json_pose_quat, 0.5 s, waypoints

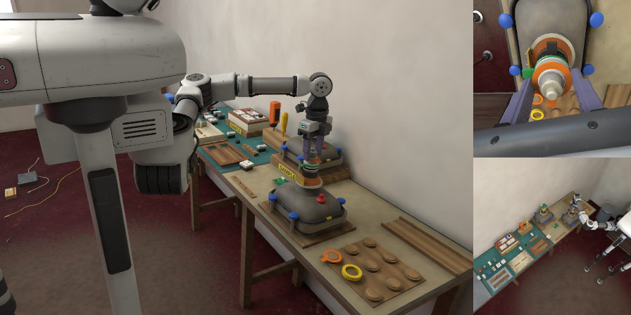R 753 132 1024, 1 -2 -100, 97 23 0, 49. Base. Camera 92 -627 1470, 41 80 -43, 89 -45 2
{"arm": {"position": [0.753, 0.132, 1.024], "rotation": [0.008, 0.621, 0.784, -0.006], "gripper": 0.049}, "base": [0.000, 0.000, 0.000]}

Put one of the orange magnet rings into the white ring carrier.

{"arm": {"position": [0.753, 0.132, 1.010], "rotation": [0.008, 0.607, 0.794, -0.006], "gripper": 0.064}}
